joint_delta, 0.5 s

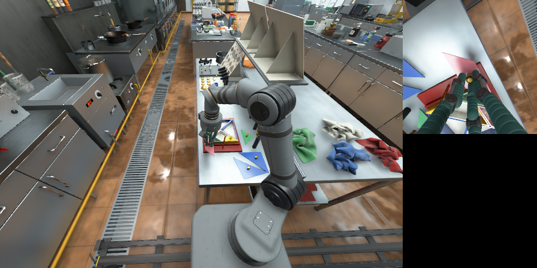R joints 44 -79 25 95 -19 72 2, 472 108 920, -2 0 -100, -23 97 1, 17. Torso joints 679. Base. Camera 18 166 1511, 66 -2 -75, -3 -100 0

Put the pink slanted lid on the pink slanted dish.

R351776669187432674293490 B500500500
